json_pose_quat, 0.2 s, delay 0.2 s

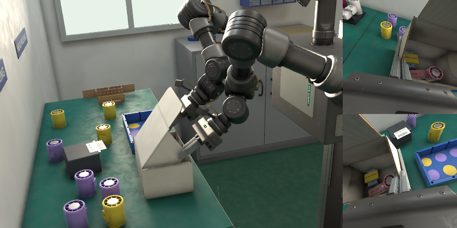R 550 -128 136, 78 -3 -63, -7 -100 -4, 2. L 551 79 133, 83 -1 -56, 0 -100 3, 2. Base. Camera 775 1085 697, -18 -91 -39, -97 22 -7
{"right": {"position": [0.550, -0.128, 0.136], "rotation": [0.001, -0.901, 0.041, -0.432], "gripper": 0.002}, "left": {"position": [0.551, 0.079, 0.133], "rotation": [0.011, 0.883, 0.007, 0.470], "gripper": 0.002}, "base": [0.000, 0.000, 0.000]}

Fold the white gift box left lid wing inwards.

{"right": {"position": [0.550, -0.129, 0.137], "gripper": 0.027}, "left": {"position": [0.550, 0.079, 0.133], "rotation": [0.011, 0.883, 0.009, 0.469], "gripper": 0.003}}
